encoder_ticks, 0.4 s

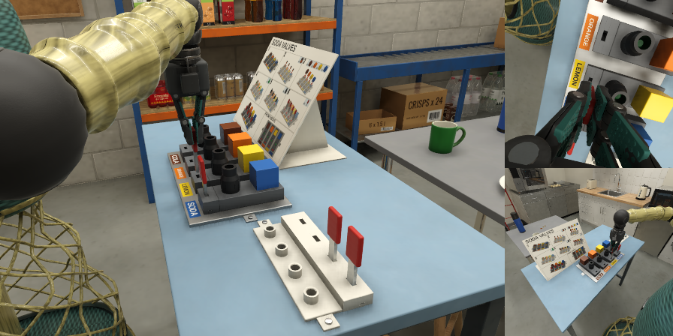R joints 98 63 94 134 -80 -96 -21, 518 -230 138, 1 0 -100, 100 4 1, 7. Torso joints 591. Base. Camera 445 -998 405, 23 88 -42, 96 -27 -4
3158,2768,3123,3578,1136,959,1815,7,591,0,0,2048

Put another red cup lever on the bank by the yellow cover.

3155,2768,3119,3579,1130,964,1815,0,591,0,0,2048
